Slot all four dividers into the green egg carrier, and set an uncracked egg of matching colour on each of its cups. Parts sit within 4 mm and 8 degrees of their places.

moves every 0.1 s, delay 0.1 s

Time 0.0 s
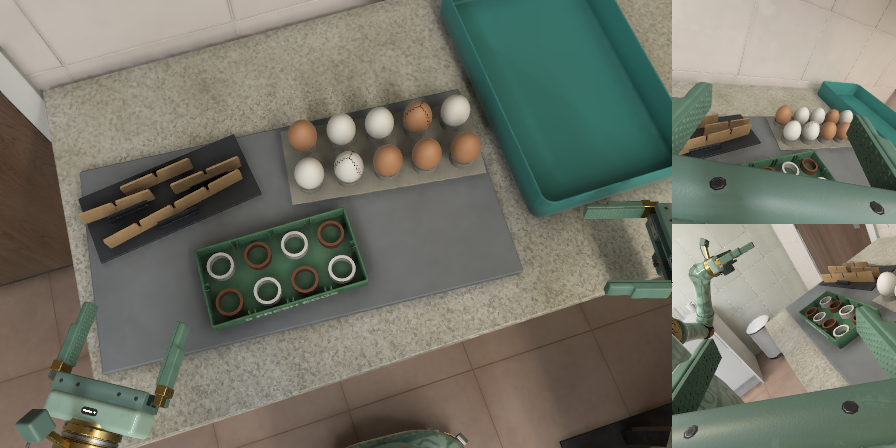C571 R583689308400507501503531595110e641743264 L439680285523507597597489478110e412727181

hold
R500497499e505495497 L500497499
R500491499e514485492 L500491499e501496503
R501484499e519474489 L500484499e502490505
R501478499e520467489 L501477499e501483505
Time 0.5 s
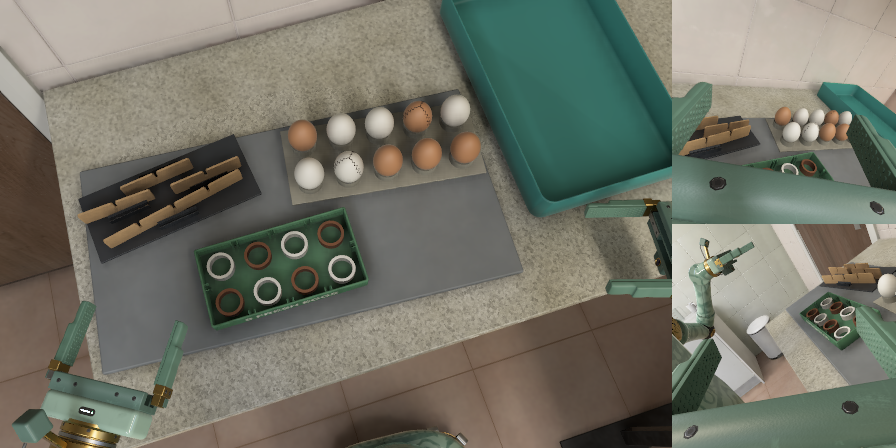C571 R583687308400507501503531595110e643741263 L438678285523506597597489478110e413726182

R500472499e518463491 L501472499e499477504
R500473499e515465493 L500473499e499476503
R500476500e511469493 L500477500e500478501
R500478500e509471494 L500478500e501479501
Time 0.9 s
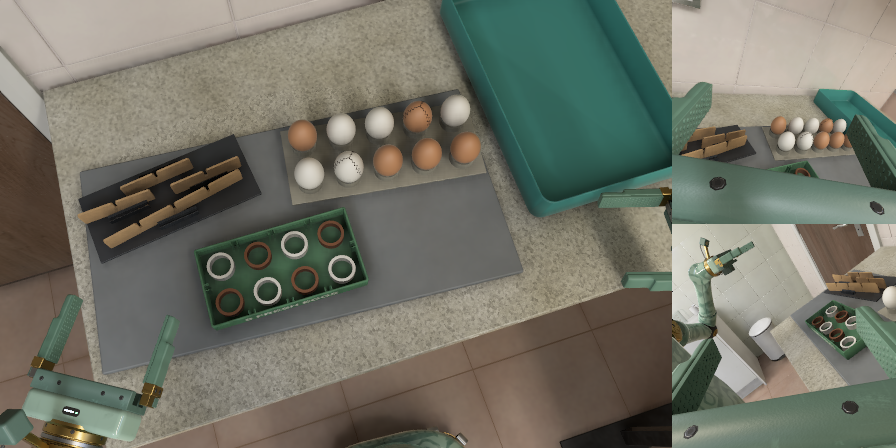C571 R583676308400507501503531595110e651726259 L439667284523507597597489478110e412718183

R500479500e508471494 L500478500e501480501
R501479500e507472494 L500478500e501480501
R500478500e507471495 L500478500e501479500
R500478500e508470495 L500479500e501479500
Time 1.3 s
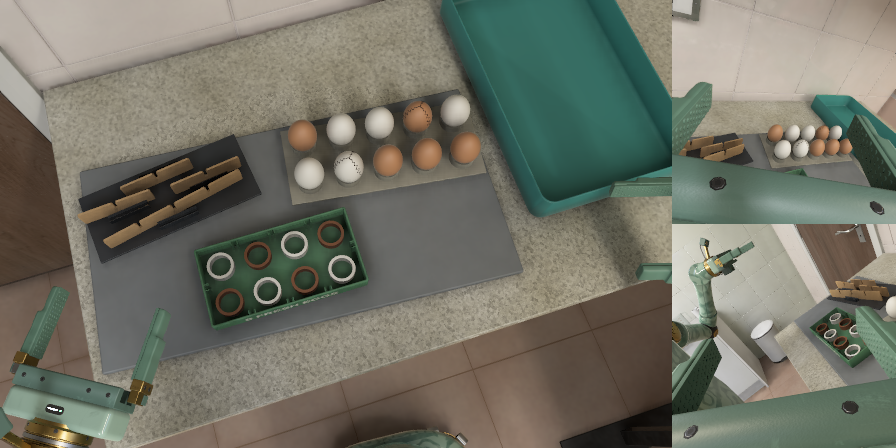C571 R583667308400507501503531595110e654714257 L439658284523506597597489478110e413709184

R500480500e508470494 L500480500e502481500
R500484500e508472492 L500483500e504484499
R500490500e507478492 L500490500e504490499
Re505489496 Le502498500
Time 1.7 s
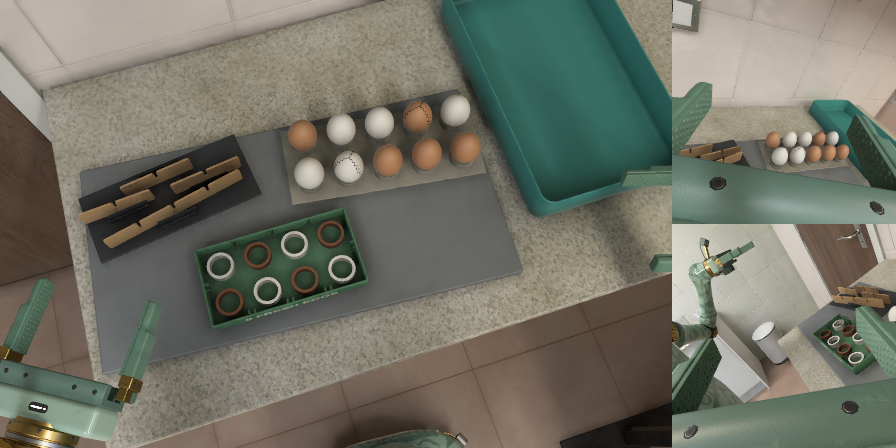C571 R583659308400507501503531595110e657702255 L438650285523506597597489478110e413701184

hold
R500499501
hold
hold
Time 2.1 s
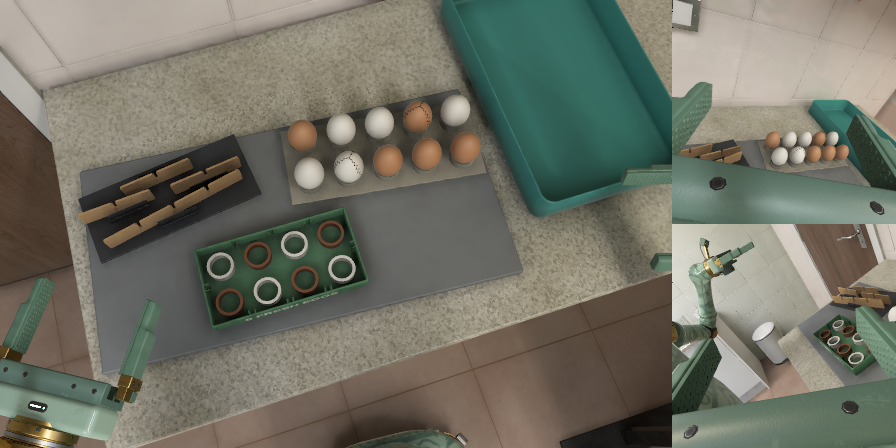C571 R583659309400507501503531595110e659699254 L438650285523507597597489478110e414700184

B500502497
B502510489
B504520476
B506530464
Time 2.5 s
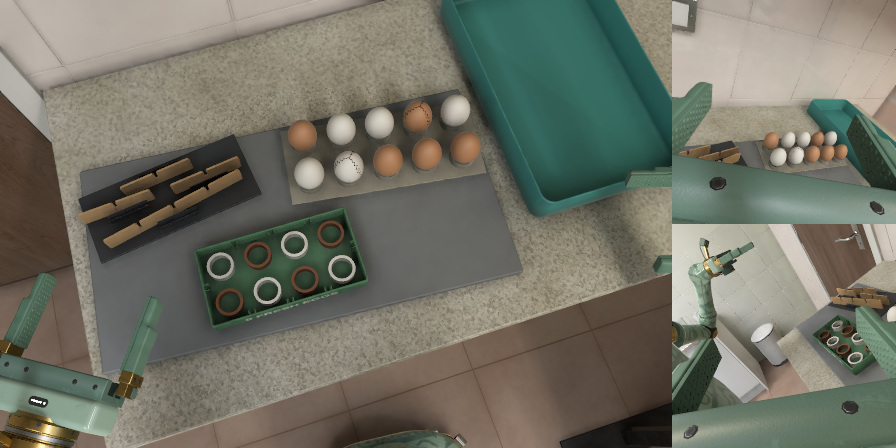C571 R584659308400506503505531595110e658699252 L439650287525507597596489476110e412700185

B508539453
B510547445
B512552438
B512554435
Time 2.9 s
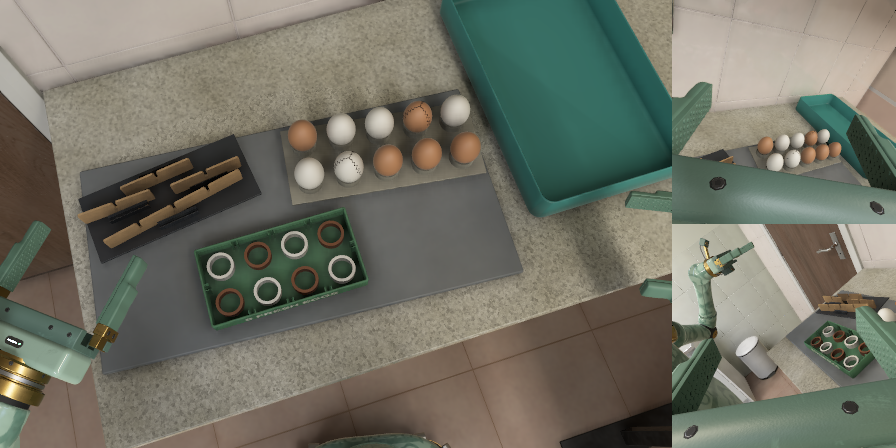C571 R580659301402507517518531593110e648699237 L434650300538506592592489463110e396700202

B513555434
B512552438
B511549441
B509543448
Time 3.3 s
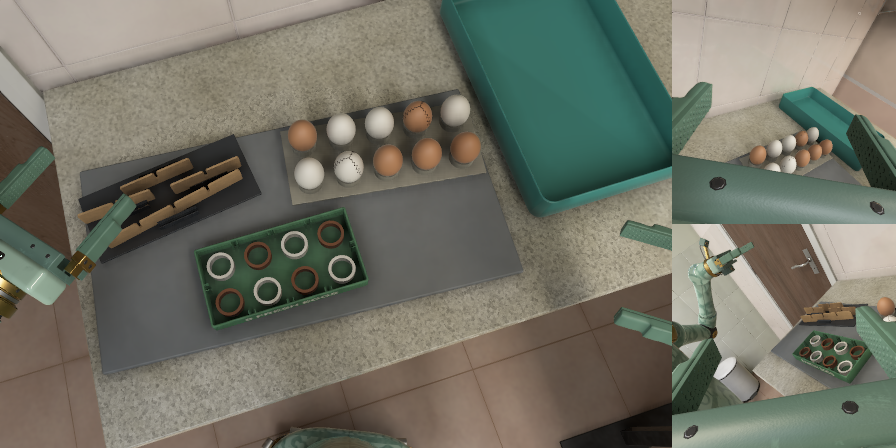C571 R575659293407507535535531588110e630699217 L431650319554506584584489446110e376700229

B507535458
B505525470
B503514484
hold
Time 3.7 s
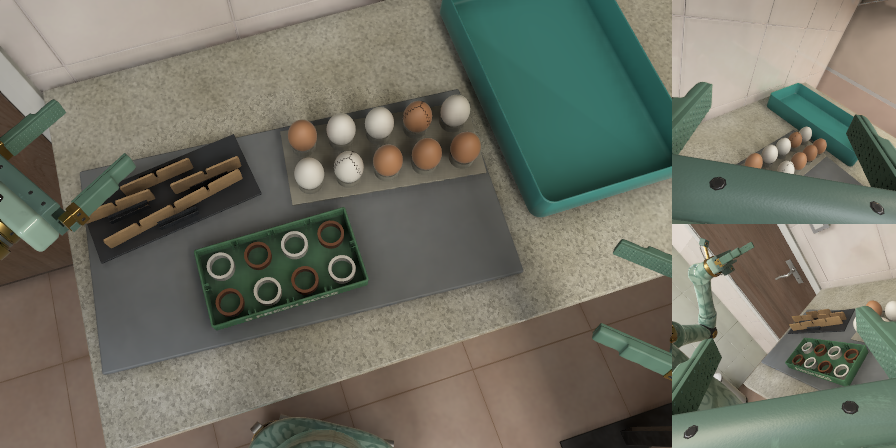C571 R571659288411507545545531584110e616699206 L431650331563506577577489437110e366700250

hold
hold
hold
hold
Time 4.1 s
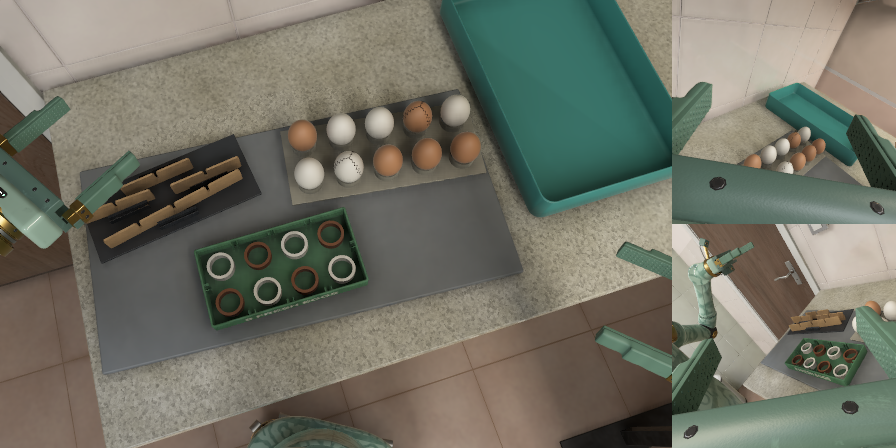C571 R572659288411507545545531584110e615699205 L432650331564507577577489437110e365700252

R499500500
hold
hold
hold
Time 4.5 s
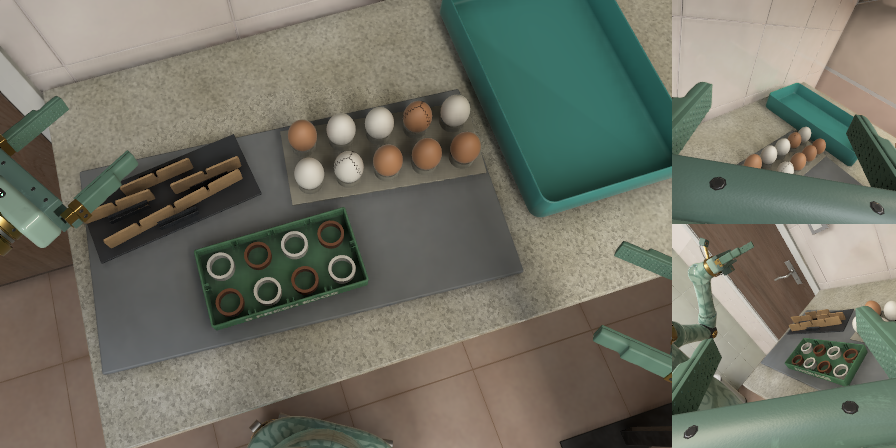C571 R572659288411507545545531584110e615699205 L432650331564507577577489437110e365700252

hold
hold
Re506489491
Re513474483
Re515467479
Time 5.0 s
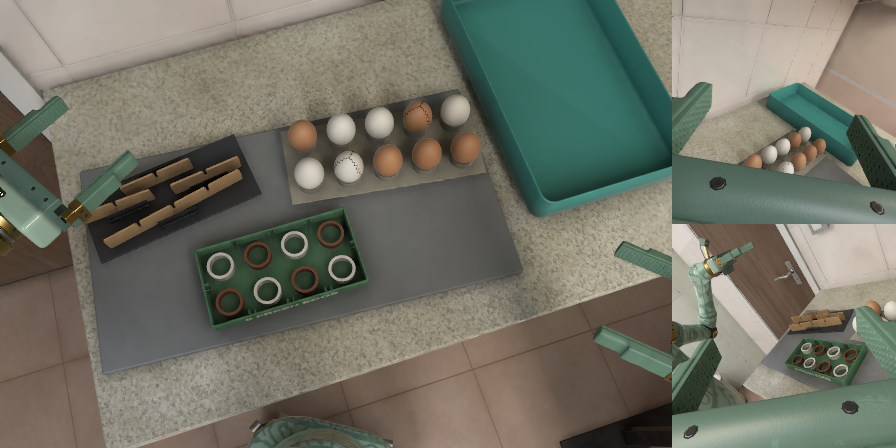C571 R572659288411507545545531584110e616697204 L432650331564507577577489437110e365700252

Re513465480
Re511463482
R498500504501501501460e509466488 L500502500500500501460
R492499520504502503460e504490510 L499511502498502503460
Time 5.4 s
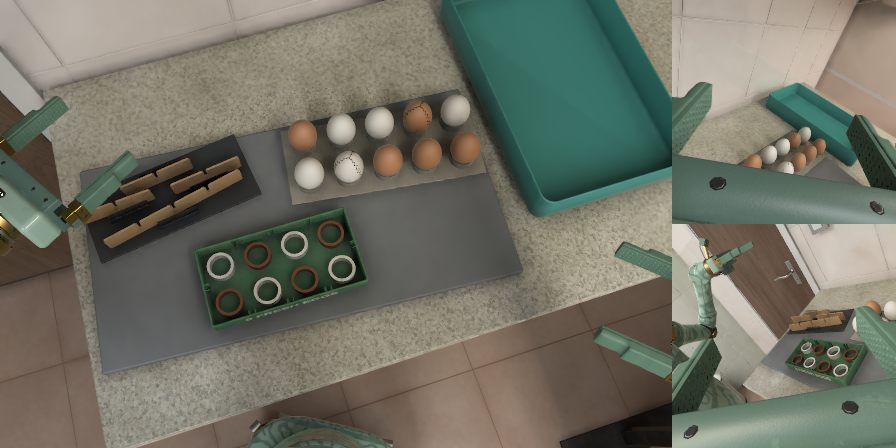C571 R572659288411507545545531584110e622683196 L432650331564507577577489437110e365700251

R486498536508503504462 L498520504497504505460
R478497547510504506500 L497530508496505506460
R471498550510505507500 L497539509495505507460
R465497549509505508500 L497546508495505508486
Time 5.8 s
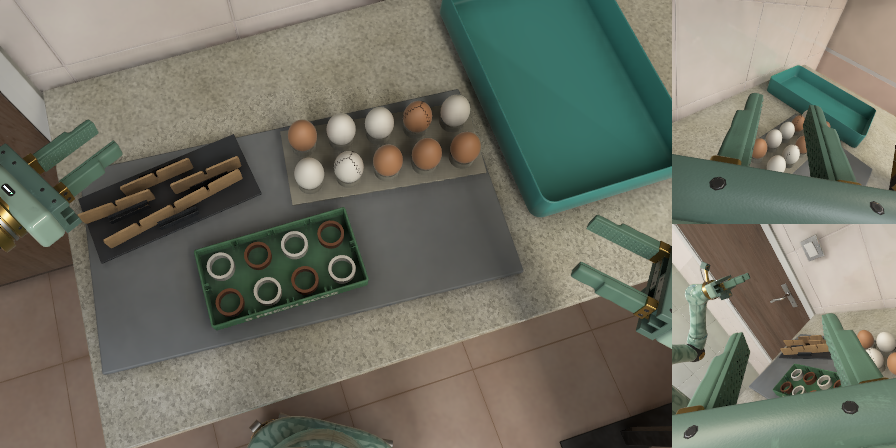C571 R565659303413495549547525585060e621686206 L431660333567514573574491434024e365701249

R462497546508505508500 L496546508495505508500
R459500543507506509500 L497546508495505508500
R458502542506507509500 L497546509495505508500
R457505541503509509500 L497547508496505508500
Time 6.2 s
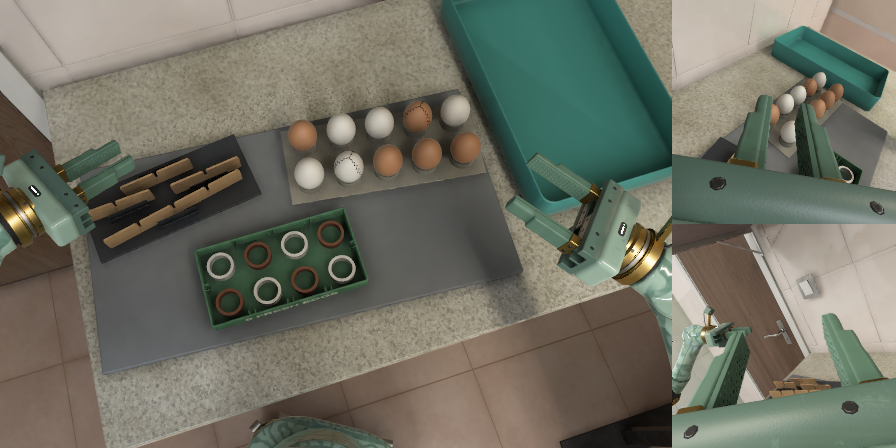C571 R549659322418480554550522584060e612698226 L430679337570527567570495429021e365703245

R457508539501510508500 L496546508496505508500
R458515537497512506500 L496545507495505508500
R459520536494513504500 L496544508495505508500
R466522530492513502500 L497540507496505507500
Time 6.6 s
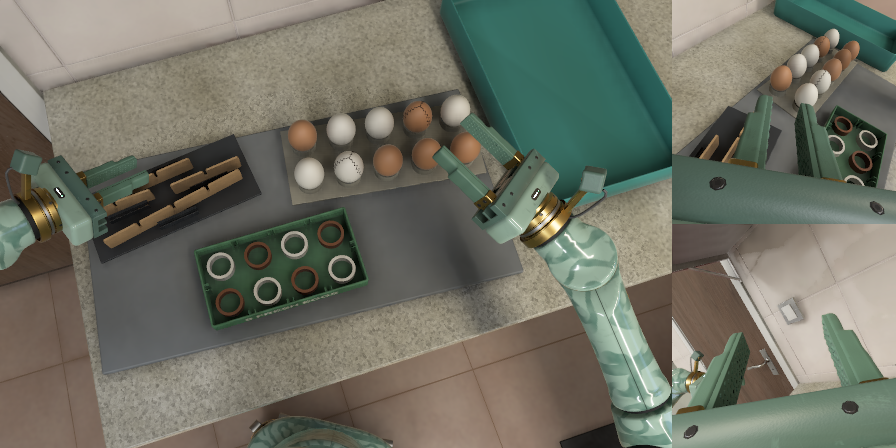C571 R532663338429473565559528576060e600705239 L428698341571539559565497424021e364702245

R475521522492511501500e515447525 L498535506496504506500
R484521518492511501500 L498531505496504506500e503501507
R486528517489511499500 L498533505497504506500
R484535516486511495500 L498540506496504507500
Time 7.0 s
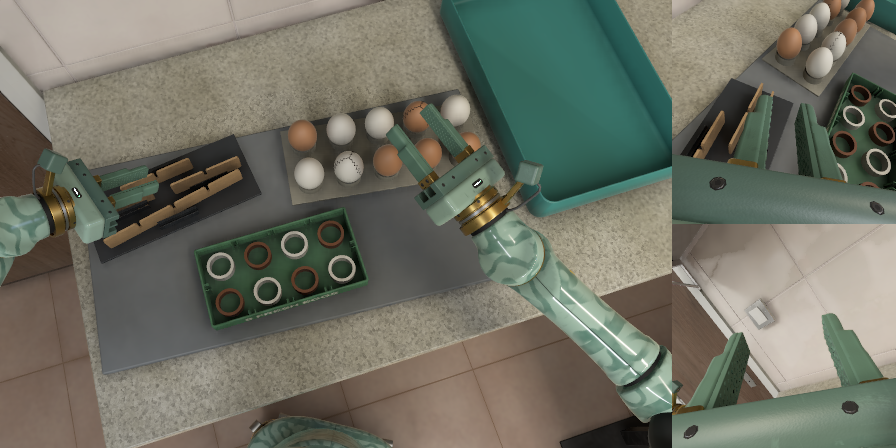C571 R521672348442480579570537561060e602689250 L427713343570548552560499420021e365702247

R484541512484510492500 L497544507495505508500
R485543507483509490500 L496544507495505508500
R487543501483507489500 L497538505496505508500
R489542496484505487500 L499530503496505508500
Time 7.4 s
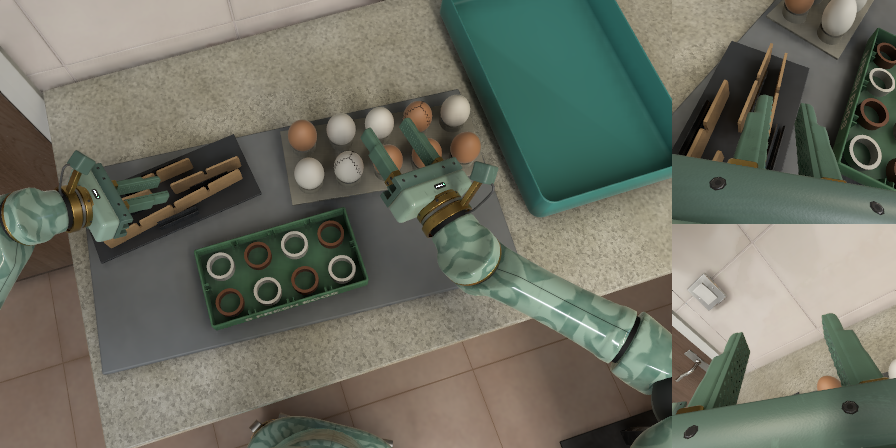C571 R514691352453507588583539541060e597673261 L426733347568559543554500416021e368703254

R493531495488503490500 L499518502497504506500
R497515497493501495500 L499508501
hold
hold
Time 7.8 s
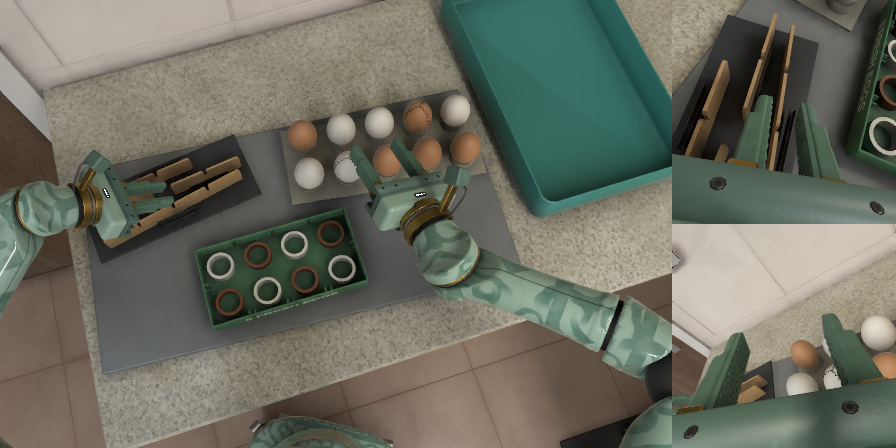C571 R513700351457521588587535534060e594668264 L426738348566564539551500414021e369703257

R500499499500500500500
hold
L500501499
L500508499
L501516499
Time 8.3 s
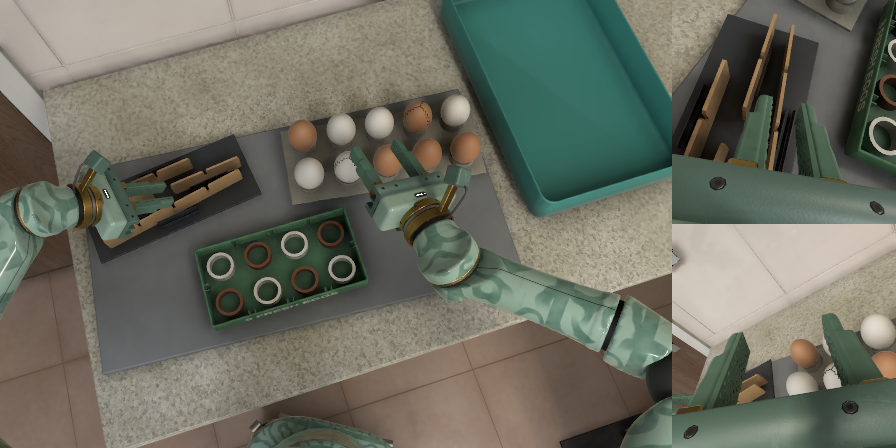C571 R513700351457521588587535534060e594668264 L426738348566564539551500414021e369703257

R500499500 L501521500
L502521501
L503519501500499501500
L503516501
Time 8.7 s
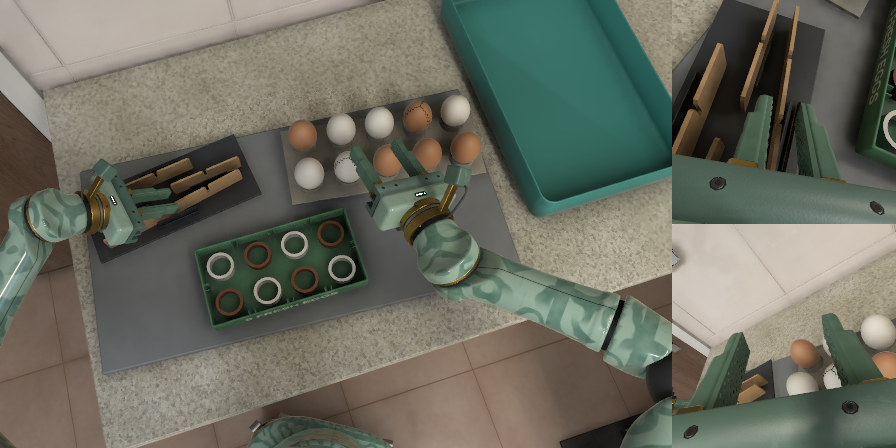C571 R513699351457521588587535534060e594668264 L426746348566564539551500414021e371706256

L502509500
hold
hold
L500499500
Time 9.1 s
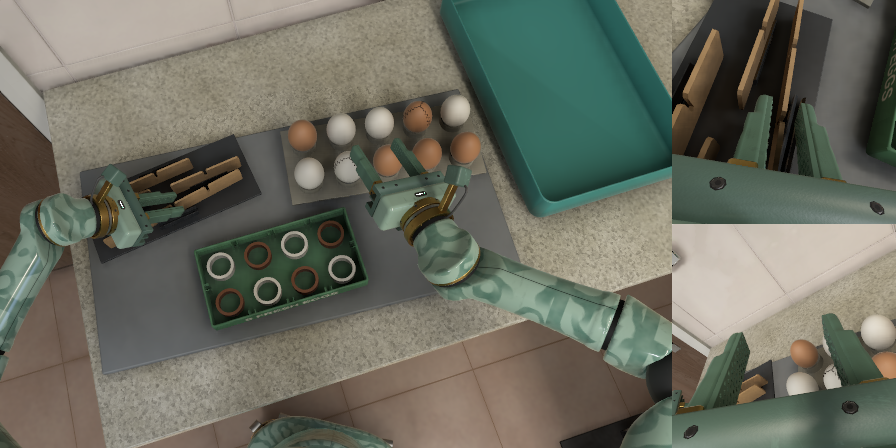C571 R513699351457521588587535534060e594668264 L427750348565565540552500414021e373708256

hold
L500499500500500500480
L500500499
hold
hold
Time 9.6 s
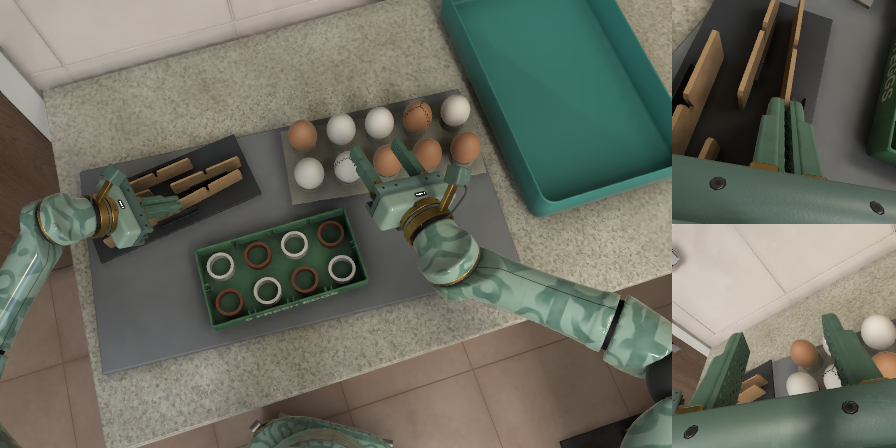C571 R513699351457521588587535534060e594668264 L427750348565565540552500414003e373708257

R499503498499500499500 L500498500
R497516494494501493500 L500493500
R496529490489501488500 L500485499
R497534487487500485500 L502476498500501500500e495493501
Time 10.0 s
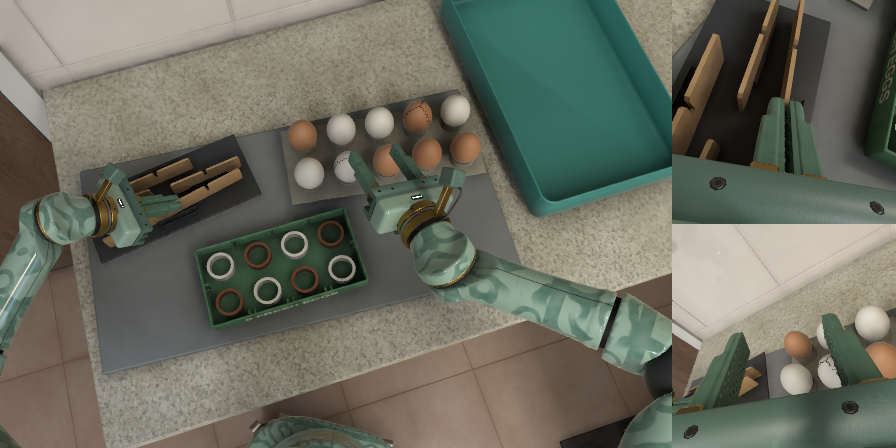C571 R512704350459528587589532532060e593666265 L427748348565565540552500414003e372708257

R499533485488500483500 L507469495500503499500
R503531484488500482500 L523470488500504499500
R505529483488499482500 L537478479500505500500
R507526482489498482500 L546485473500506500500
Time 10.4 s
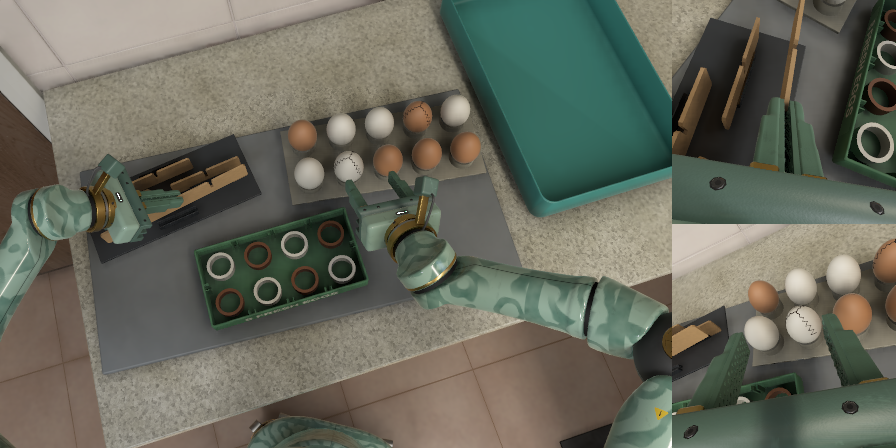C571 R512717344469551580595515528060e586657269 L433737345567564537548500412003e370704257

R508521483491498484500 L547490472500506499500
R506512489495499490500 L548495472500506499500
L549498473500506499500e514515504
L549501472500506500500e518517505
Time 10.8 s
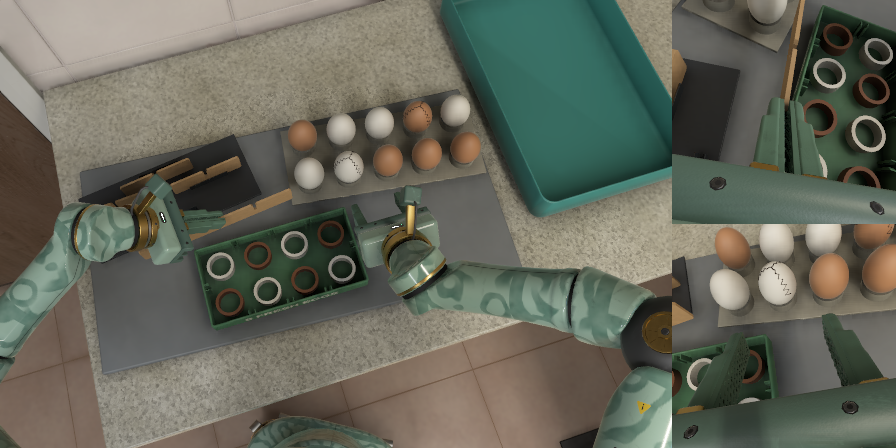C571 R514725339478564574596500529060e580649272 L455734332570564530540500408003e373708258

R500499500499500500500 L547504473500505500500
R500499500 L541508476500505500500
L533511480500506499500
L521512487500505500500
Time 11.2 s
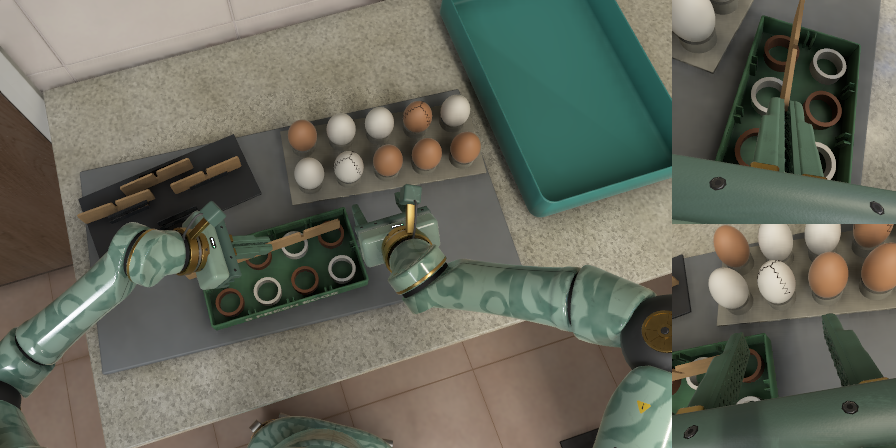C571 R514725339478565573596500529060e579648272 L473738323572564525532500405003e381714260

L511512493500503500500
L505508496
hold
hold
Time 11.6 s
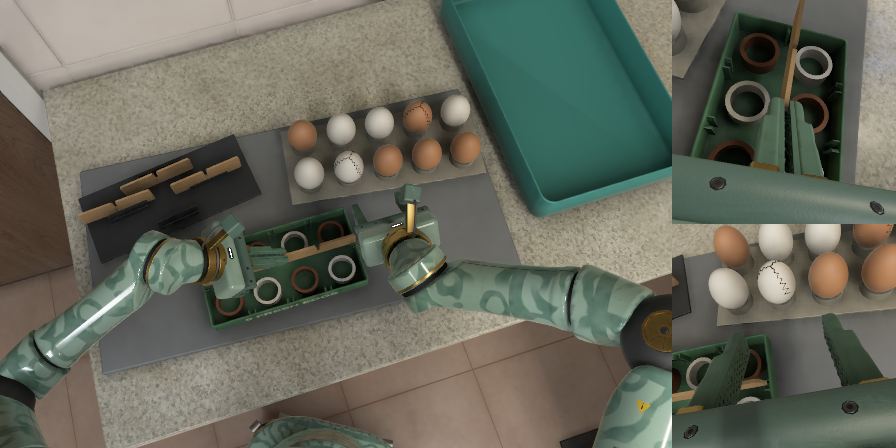C571 R514725339478565573596500529060e579648272 L476741321573564523530500405003e383716260

hold
L499504500
L498508500
L499509500
L500508500
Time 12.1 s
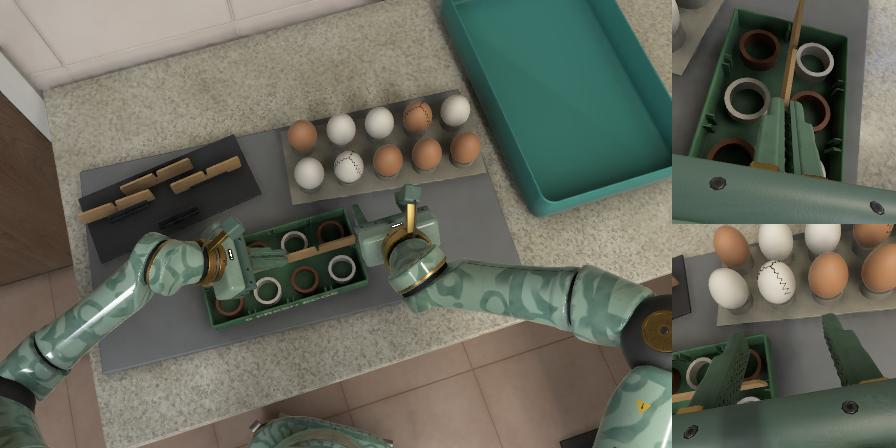C571 R514725339478565573596500529060e579648272 L476743321573565523530500405003e383716260

L500513499
L500517499
L500516499
L500510500
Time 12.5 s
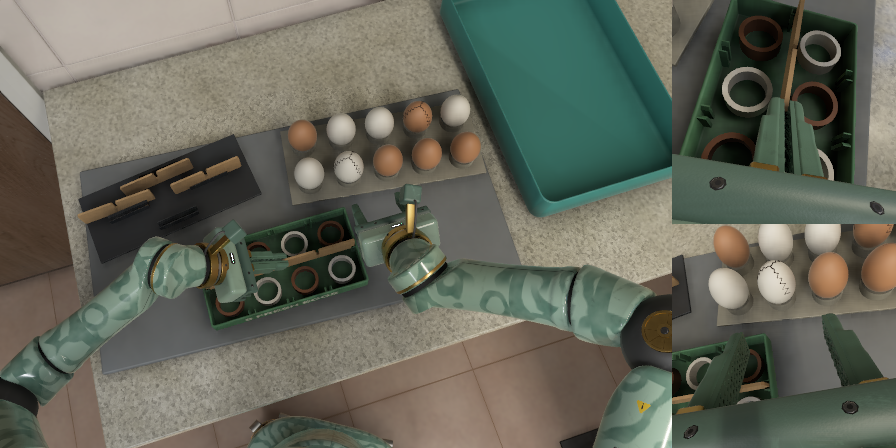C571 R514725339478565573596500529060e579648272 L476748321573565523530500405003e384718258

L500505500
hold
hold
L500501500500501499517
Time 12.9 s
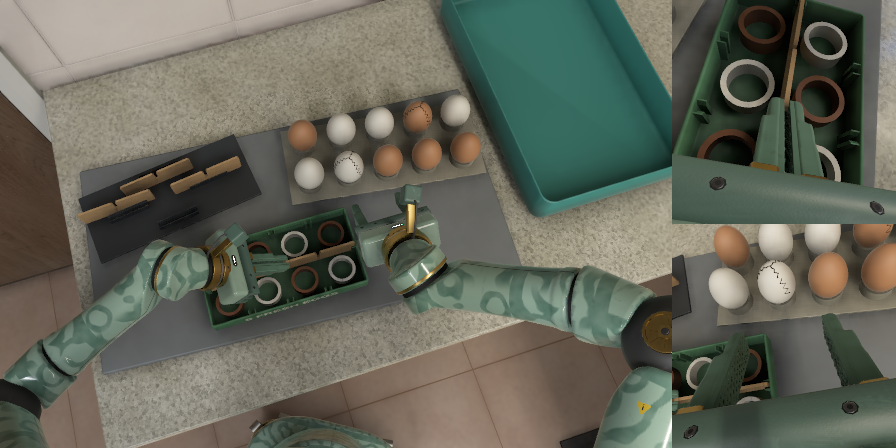C571 R514725339478564573596500529060e579648272 L476751321573565523530500405003e384718258

hold
hold
hold
L500498499
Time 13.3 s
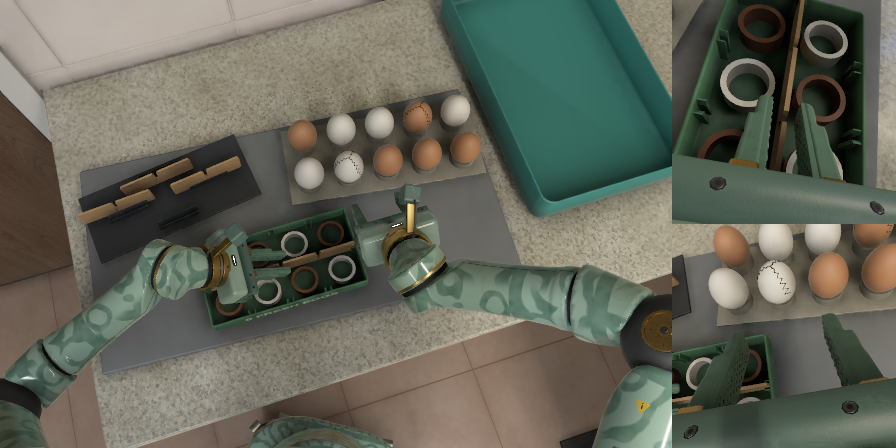C571 R514725339478565573596500529060e579648272 L476751321573564522529500404020e384718258

L499490500
L497481502500499500500
L488478512500498500500
L478480522500497500500
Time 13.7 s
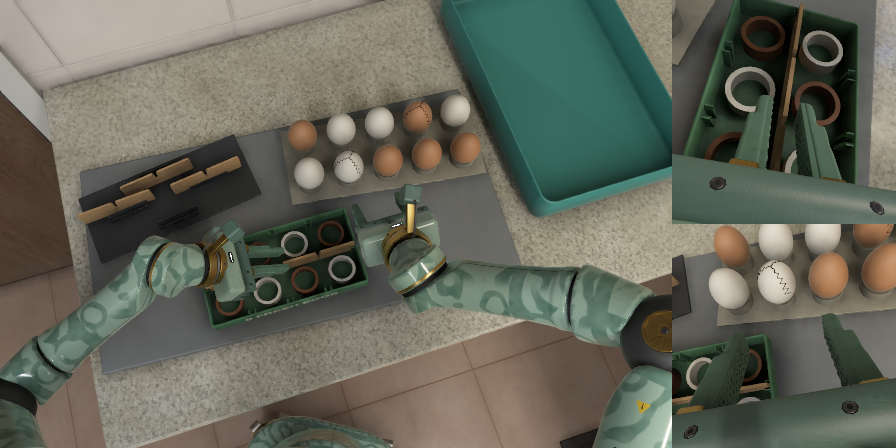C571 R514725339478565573596500529060e579648272 L475746322573564523530500405020e383717258

L469484531500497501500e491488509
L465489536500497501500
L463492538500497500500
L463494538500497500500
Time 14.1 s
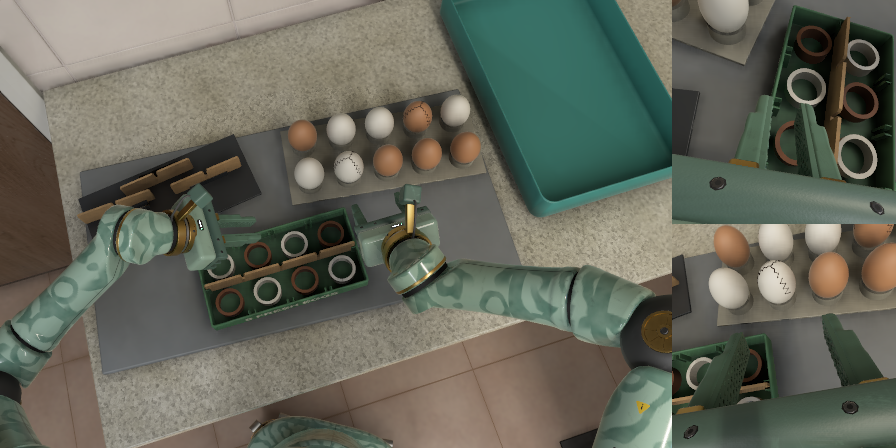C571 R514725339478565573596500529060e579648272 L462740335572565526534500406020e380712262

L462496537500496500500
L462498537500496500500
L463499537500496500500
L465501536500496501500
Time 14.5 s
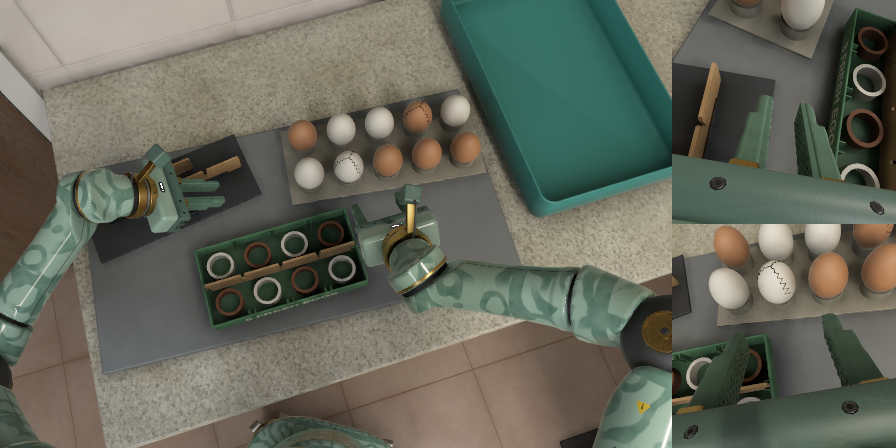C571 R514725339478565573596500529060e579648272 L446738350571564529539499408020e378707267

L471505529500496501500
L478507521500497501500
L488506511
hold
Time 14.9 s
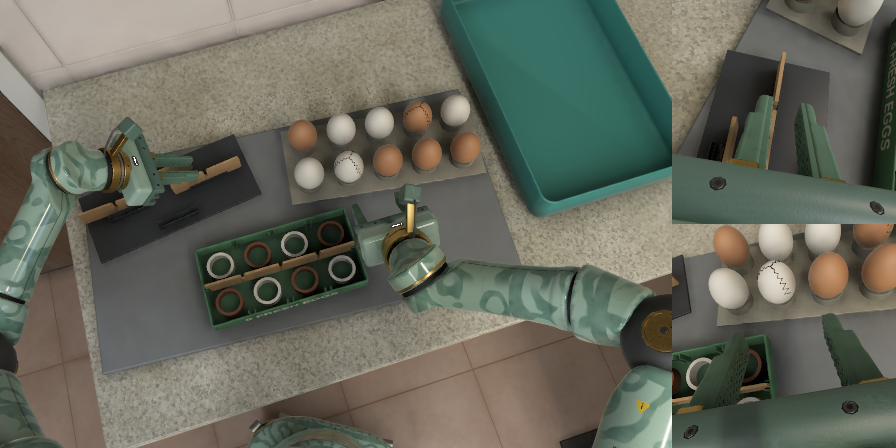C571 R514725339478565573596500529060e579648272 L435740361569564532543499410020e380704272

L500500500
hold
L500500500
L501505500
L503510500
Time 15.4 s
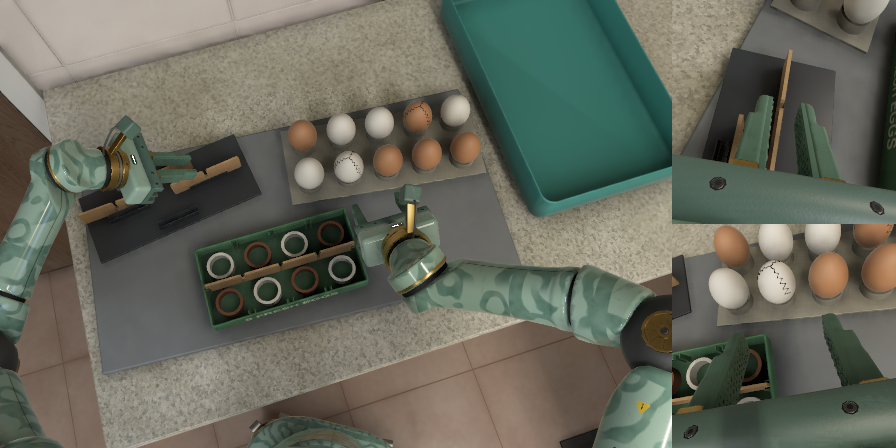C571 R514725339478565573596500529060e579648272 L434741362569565533543500410020e381704273

L504513500
L504513501
L503513501501499500500
L503512501e508508499
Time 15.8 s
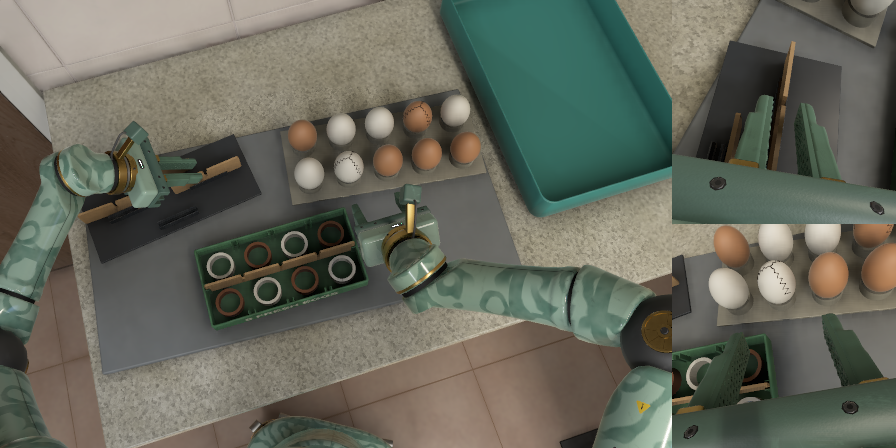C571 R514725339478565573596500529060e579648272 L436746362569565533543500410020e383706273

L502508500
hold
hold
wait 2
R500500499500500500478 L500500499500500500480
